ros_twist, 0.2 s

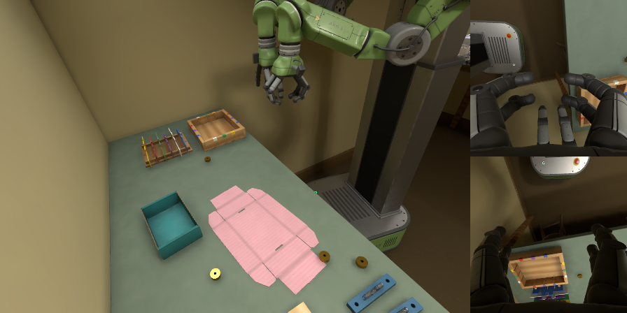R 425 -75 162, 0 -3 -100, 0 100 -3, 126, tips 18 -74 147, 18 74 147, -18 74 147, -18 -74 147. L 417 57 157, 9 0 -100, 100 0 9, 40, tips 18 28 131, 18 -28 131, -18 -28 131, -18 28 131. Base. Camera 713 742 491, -12 -80 -59, -96 23 -13

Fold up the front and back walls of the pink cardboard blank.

right_twist: {linear: {x: -0.011, y: -0.010, z: 0.004}, angular: {x: 0.01, y: -0.01, z: 0.00}}
right_gripper: {position: 0.126}
right_thumb: {thumb_x: 0.000, thumb_y: 0.000, thumb_z: 0.000}
right_index: {index_x: 0.000, index_y: 0.000, index_z: 0.000}
right_middle: {middle_x: 0.000, middle_y: 0.000, middle_z: 0.000}
right_ring: {ring_x: 0.000, ring_y: 0.000, ring_z: 0.000}
left_twist: {linear: {x: -0.012, y: -0.010, z: 0.006}, angular: {x: 0.01, y: -0.01, z: 0.00}}
left_gripper: {position: 0.040}
left_thumb: {thumb_x: 0.000, thumb_y: 0.000, thumb_z: 0.000}
left_index: {index_x: 0.000, index_y: 0.000, index_z: 0.000}
left_middle: {middle_x: 0.000, middle_y: 0.000, middle_z: 0.000}
left_ring: {ring_x: 0.000, ring_y: 0.000, ring_z: 0.000}
cmd_vel: {linear: {x: 0.060, y: 0.043}, angular: {z: 0.09}}
